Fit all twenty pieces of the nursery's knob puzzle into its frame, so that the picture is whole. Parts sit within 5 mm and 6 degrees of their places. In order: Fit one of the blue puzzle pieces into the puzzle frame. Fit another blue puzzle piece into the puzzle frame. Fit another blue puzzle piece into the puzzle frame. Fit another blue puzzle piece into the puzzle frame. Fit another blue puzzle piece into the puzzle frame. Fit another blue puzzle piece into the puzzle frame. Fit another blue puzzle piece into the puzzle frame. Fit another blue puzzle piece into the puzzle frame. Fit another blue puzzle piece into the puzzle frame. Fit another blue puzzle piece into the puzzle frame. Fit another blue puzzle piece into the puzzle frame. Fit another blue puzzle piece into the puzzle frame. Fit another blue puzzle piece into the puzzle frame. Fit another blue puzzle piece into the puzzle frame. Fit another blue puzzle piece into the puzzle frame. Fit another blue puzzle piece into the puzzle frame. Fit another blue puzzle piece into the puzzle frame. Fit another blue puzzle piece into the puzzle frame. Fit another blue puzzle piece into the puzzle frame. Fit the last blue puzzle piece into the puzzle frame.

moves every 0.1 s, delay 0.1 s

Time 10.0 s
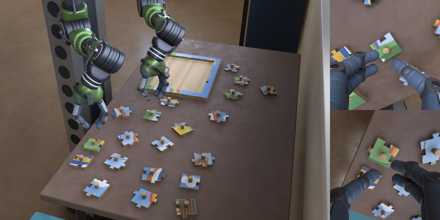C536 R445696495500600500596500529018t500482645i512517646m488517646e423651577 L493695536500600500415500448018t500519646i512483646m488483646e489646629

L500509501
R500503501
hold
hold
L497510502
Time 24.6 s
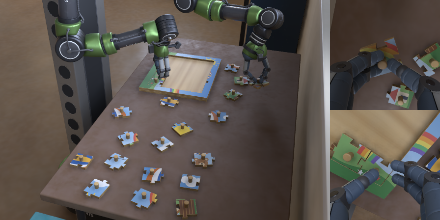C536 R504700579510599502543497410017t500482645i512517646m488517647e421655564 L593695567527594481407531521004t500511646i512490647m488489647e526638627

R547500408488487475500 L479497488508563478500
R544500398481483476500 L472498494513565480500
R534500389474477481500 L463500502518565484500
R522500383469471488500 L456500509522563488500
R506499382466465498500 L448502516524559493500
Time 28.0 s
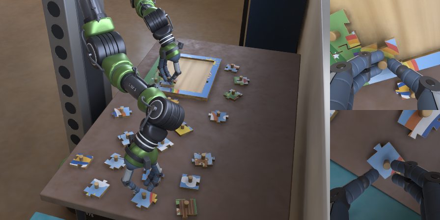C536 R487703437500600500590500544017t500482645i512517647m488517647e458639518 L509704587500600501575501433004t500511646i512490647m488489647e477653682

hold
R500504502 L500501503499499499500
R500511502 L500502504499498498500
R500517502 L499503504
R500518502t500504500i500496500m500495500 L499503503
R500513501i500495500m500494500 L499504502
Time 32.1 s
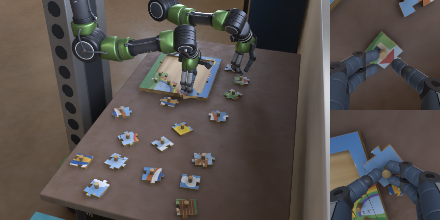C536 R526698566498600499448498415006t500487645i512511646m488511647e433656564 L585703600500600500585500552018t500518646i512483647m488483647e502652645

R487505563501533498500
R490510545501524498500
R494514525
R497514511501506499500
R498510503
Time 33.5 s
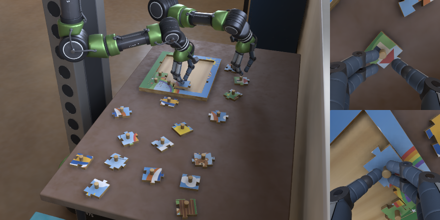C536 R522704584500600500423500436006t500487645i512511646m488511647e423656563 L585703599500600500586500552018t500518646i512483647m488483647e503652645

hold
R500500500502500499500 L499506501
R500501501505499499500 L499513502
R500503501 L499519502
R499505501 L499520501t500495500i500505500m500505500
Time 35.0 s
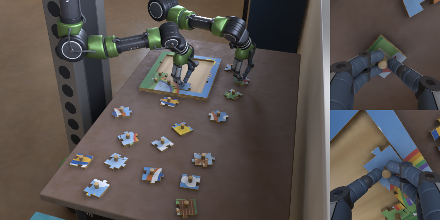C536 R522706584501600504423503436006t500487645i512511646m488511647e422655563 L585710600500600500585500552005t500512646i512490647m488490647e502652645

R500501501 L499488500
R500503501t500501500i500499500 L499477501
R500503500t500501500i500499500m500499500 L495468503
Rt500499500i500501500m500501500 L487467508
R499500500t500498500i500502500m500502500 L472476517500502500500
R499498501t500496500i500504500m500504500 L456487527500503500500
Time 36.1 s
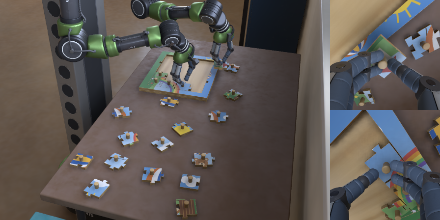C536 R522703583500600504423503436018t500482646i512517647m488517647e423656563 L558698616501600500589500546005t500512646i512490647m488490647e476655667

R500492449500508500500 L431499543500505501500
R500497433500510500500 L431499543500505501500
R500499424499511500500 L432500542500505501500
R500499419498512500500 L433500541500505500500
R500499417498512500500 L437501539500505500500
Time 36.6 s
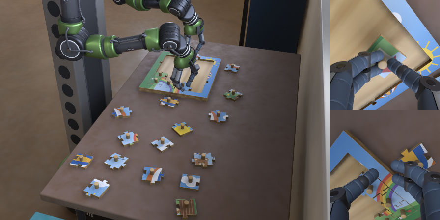C536 R523700559500600504416502446018t500482646i512517647m488517647e425656565 L529698635500600500592500538005t500512646i512490647m488490647e453645694

R500500417498512501500 L450505532500504500500
R500500417499512501500 L465511523500503501500
R501500417499512501500 L481515512500502501500
R501500416498512500500 L491517505
R501500416498512500500 L497512501
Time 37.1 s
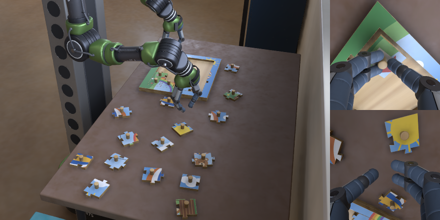C536 R523700524500600503408501462018t500482646i512517647m488517647e435656560 L513702646500600500594500534005t500512646i512490647m488490647e450634712

R500500416498513500500
R500499417498513500500
R500499417498512501500
R501499418498512501500
R501499418498512500500
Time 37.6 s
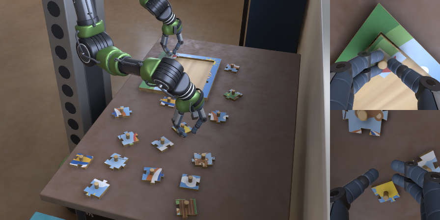C536 R523700489500600502402500479018t500482646i512517647m488517647e448652544 L512704646500600500594500533005t500512646i512490647m488490647e450634712

R500501420499512500500
R500503425499511500500
R499505440499509500500
R499505457498507500500
R499504477
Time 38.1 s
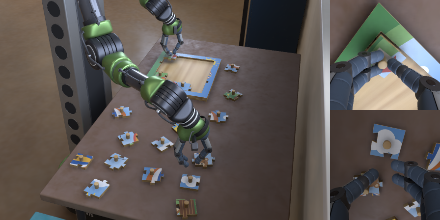C536 R523702457500600501400500495018t500482646i512517647m488517647e456644526 L512704645500600500594500533005t500512646i512490647m488490647e450634712

hold
L499500501
hold
hold
hold
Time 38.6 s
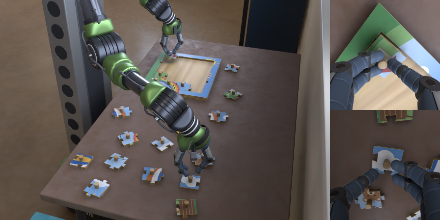C536 R523702453500600500400500498018t500482646i512517647m488517647e457643524 L512704646500600500594500533005t500512646i512490647m488490647e451634712

hold
R499505500 L499501501500500497500
R498512499 L499503501500500495500
R498518499 L499504501
R499519500t500505500i500496500m500495500 L499505500
R499514501i500495500m500494500 L499505500
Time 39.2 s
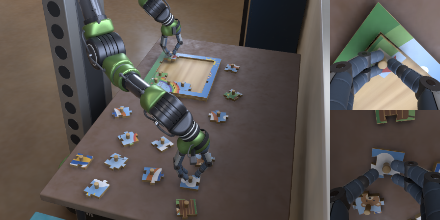C536 R523708453500600500400500497017t500483646i512517647m488517647e457642524 L512705646504600500594496533005t500512646i512490647m488490647e455634715

Rt500506500i500495500 L499505500
Rt500506500i500495500m500494500
Rt500506500i500495500m500494500
Rt500500499i500495500m500499500
Rt500502499i500499499m500498499
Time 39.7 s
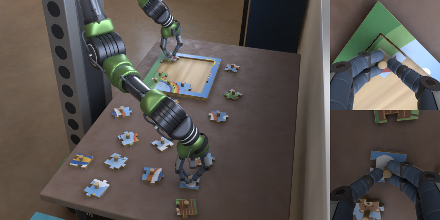C536 R523709453500600500400500497005t500489646i512511647m488511648e457642524 L512707646504600500594496533005t500512646i512490647m488490647e455634715

hold
hold
Rt500502499
L499500501
hold
hold
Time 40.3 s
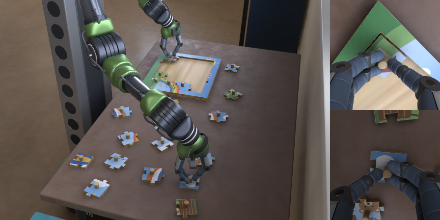C536 R523710453500600500400500497006t500489645i512512647m488511647e457642524 L512707646504600500594496533005t500512646i512490647m488490647e455634715

L500500501
hold
hold
L499500501
hold
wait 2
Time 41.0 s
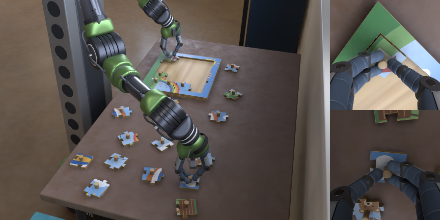C536 R523710453500600500400500498006t500489645i512512647m488511647e457642524 L512707646504600500594496533005t500512646i512490647m488490647e455634715

R499488500 L499502501500500499500
R499477501 L499504501500500498500
R500468507500498500500 Lt500501500i500499500m500499500
R501468517500495500500 L499502501t500504500i500496500m500496500
R503477537500488500500 L499500501t500506500i500494500m500494500
R505487557500482500500 L499498501i500494500m500494500
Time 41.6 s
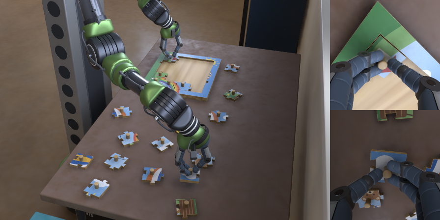C536 R523700456500600499400500494005t500489645i512512647m488511647e456645527 L512708646506600500594494533008t500513646i512488647m488488647e457634716

R506496575501476500500 L499491501
R507498584501472500500 L500484501
R507499589501471500500 L505479499t500501500
R507499591500470500500 L512479496500501500500
R507500591501470500500 L529485491500503501500
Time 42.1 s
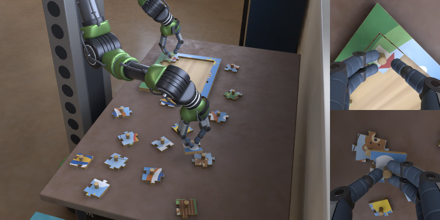C536 R526698488500600499409500459005t500489645i512512647m488511647e450652545 L513703646506600500594494533018t500518646i512483647m488483647e454634715

R507500591501470500500 L545492486500505501500
R508500591501470500500 L561496483501506501500
R508500591501470500500 L571498481501507501500
R508500591501471500500 L576499481501507501500
R508500591501471500500 L577499481500507501500
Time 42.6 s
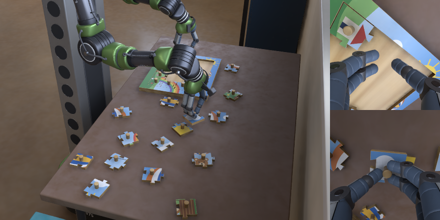C536 R530698527500600499435499424005t500489645i512512647m488511647e444655557 L534700639503600500596497526018t500518646i512483647m488483647e450647685

R508500591501471500500 L576499480500507501500
R508500591501470500500 L574499480500507501500
R507500589501471500500 L572501480500507501500
R507501584501473500500 L568503481500507501500
R505505568501478500500 L555505485500506501500
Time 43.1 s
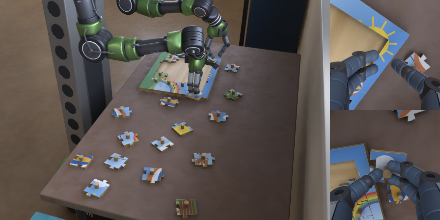C536 R534698564500600499472499404005t500489645i512512647m488511647e445655562 L566701630501600500599499516018t500518646i512483647m488483647e475655665

R504510549501484500500 L539505489500504500500
R502514528501491500500 L520503494
R501514513
R499510504 L501500499
hold
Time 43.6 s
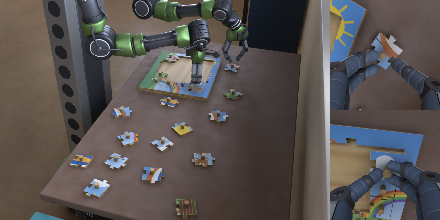C536 R535703581500600499491499400005t500489645i512512647m488511647e447654564 L580703626500600500599500511018t500518646i512483647m488483647e484656660

hold
hold
L499499500
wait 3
L498498499
hold
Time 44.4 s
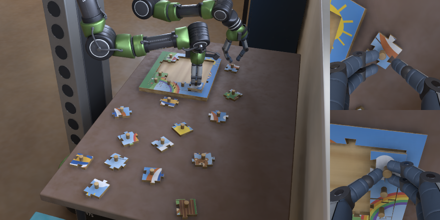C536 R535704581500600500490500400005t500489645i512512647m488511647e447654564 L580703626500600500599500512018t500518646i512483647m488483647e484656660

hold
hold
R500500500
R501502500501500500500
R501503500
R500504499
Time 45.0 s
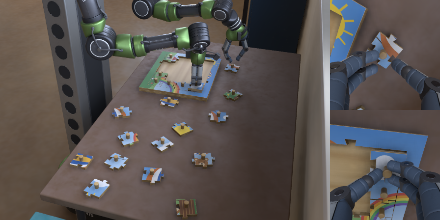C536 R536704581500600500490500400005t500489645i512512647m488511647e448654564 L579702626500600500599500512018t500518646i512483647m488483647e484656660

R499505499
R499505500
hold
R499502500
R499500500
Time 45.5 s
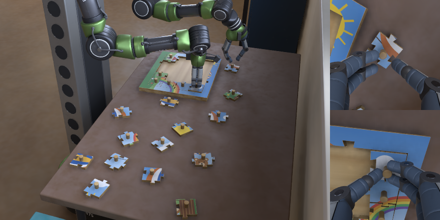C536 R536706581500600501490501400005t500489645i512512647m488511647e448654564 L579702626500600500599500512018t500518646i512483647m488483647e484656660

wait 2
R499501500
R498503500500500501500t500501500
R498504500i500499500m500499500
Rt500499500i500501500m500501500
Rt500498500i500503500m500503500
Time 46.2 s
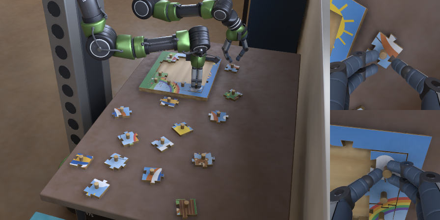C536 R535707581499600501490500400006t500488646i512512647m488511647e448654564 L579702626500600500599500512018t500518646i512483647m488483647e484656660

Rt500496500i500504500m500504500
Rt500495500i500505500m500505500
Rm500505500
Rt500497500i500502500m500503499
hold
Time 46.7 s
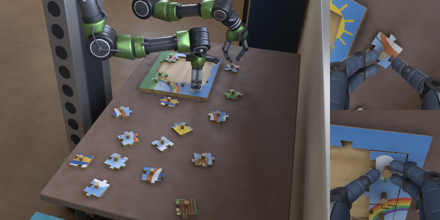C536 R535707581499600501490500400016t500483646i512517647m488516647e448654564 L579702626500600500599500512018t500518646i512483647m488483647e484656660

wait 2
R499499500
R499497500
R499491500
R499485499
R498480495500497499500
R496480489500493500500
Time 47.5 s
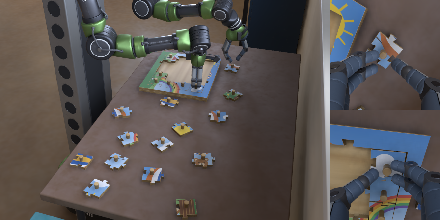C536 R535704580499600501491500400018t500482646i512517647m488517646e448654564 L579702626500600500599500512018t500518646i512483647m488483647e484656660

R491485475500484500500
R488492461500475499500
R494497450499471493500
R506499445497471486500
R517500440493472480500
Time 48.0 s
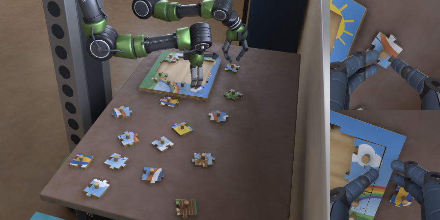C536 R533700567504600500519500402018t500482646i512517647m488517646e449654561 L579702626500600500599500512018t500518646i512483647m488483647e484656660

R522500436488472477500
R519500431482468477500
R512500427476463479500
R499500424470455485500
R484499423465448493500
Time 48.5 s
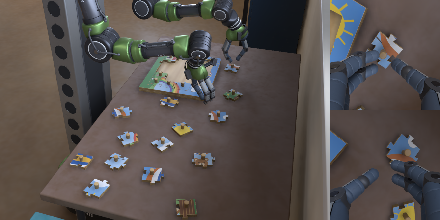C536 R541700538537592489557468424018t500482646i512517647m488517647e448654557 L579702626500600500599500512018t500518646i512483647m488483647e484656660

R464499427464443504500
R445499433467441515500
R426499444474444524500
R413499455481450530500
R403499470490458533500
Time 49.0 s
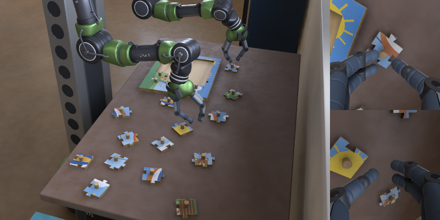C536 R522700509539590483592461507018t500482646i512517647m488517646e439655559 L579702626500600500599500512018t500518646i512483647m488483647e484656660

R398499483498465533500
R398501496506472529500
R404504504510477525500
R427506503508482517500
R453506499504485509500
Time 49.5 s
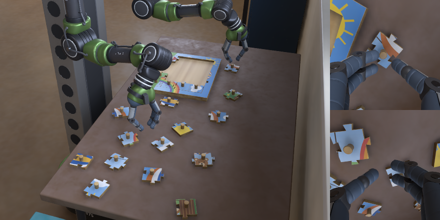C536 R480701504505600497587497550018t500482646i512517647m488517646e424655569 L579702626500600500599500512018t500518646i512483647m488483647e484656660

R477504496501490503500 L500500500
hold
hold
hold
hold
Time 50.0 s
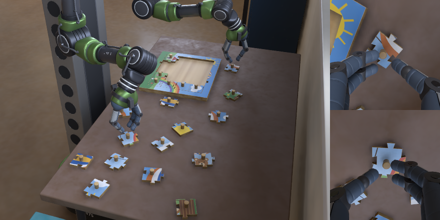C536 R472702504500600500580500559018t500482646i512517647m488517646e422655572 L580703626500600500599500512018t500518646i512483647m488483647e484656660

R499506501
R499513501
R499519501
R499520501
R499514501
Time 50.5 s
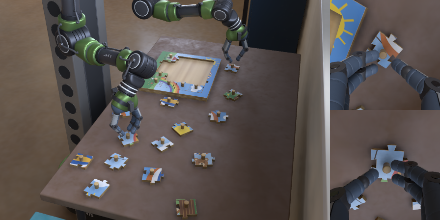C536 R471708504500600500580500559018t500482646i512517647m488517646e421655572 L579702626500600500599500512018t500518646i512483647m488483647e484656660

R499507501
hold
Rt500505500i500496500m500496500
Rt500506500i500495500m500495500
Ri500495500
